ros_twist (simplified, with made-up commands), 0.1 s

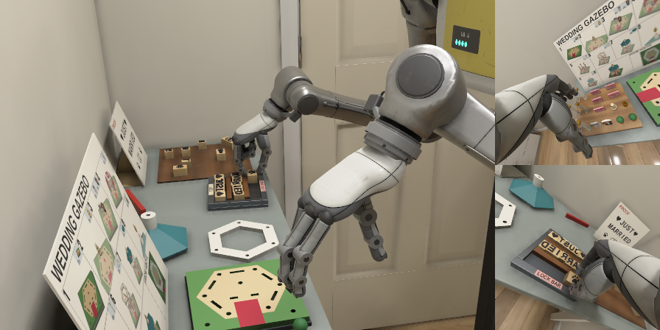R 362 -466 41, -1 -2 -100, 93 -38 0, 10, tips 16 33 134, 16 69 136, 7 48 68, -11 47 60. L 552 200 218, 0 0 -100, -100 0 0, 104, tips 9 10 133, 25 -112 135, 6 -113 135, -11 -113 131. Base. Camera 866 688 596, -36 -84 -39, -91 41 -5

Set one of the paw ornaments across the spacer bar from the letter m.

right_twist: {linear: {x: 0.000, y: 0.000, z: 0.000}, angular: {x: 0.00, y: 0.00, z: 0.00}}
right_gripper: {position: 0.010}
right_thumb: {thumb_x: 0.000, thumb_y: 0.000, thumb_z: 0.000}
right_index: {index_x: 0.000, index_y: 0.000, index_z: 0.000}
right_middle: {middle_x: 0.000, middle_y: 0.000, middle_z: 0.000}
right_ring: {ring_x: 0.000, ring_y: 0.000, ring_z: 0.000}
left_twist: {linear: {x: 0.000, y: 0.000, z: 0.000}, angular: {x: 0.00, y: 0.00, z: 0.00}}
left_gripper: {position: 0.104}
left_thumb: {thumb_x: 0.000, thumb_y: 0.000, thumb_z: 0.000}
left_index: {index_x: 0.000, index_y: 0.000, index_z: 0.000}
left_middle: {middle_x: 0.000, middle_y: 0.000, middle_z: 0.000}
left_ring: {ring_x: 0.000, ring_y: 0.000, ring_z: 0.000}
cmd_vel: {linear: {x: 0.000, y: 0.000}, angular: {z: 0.00}}
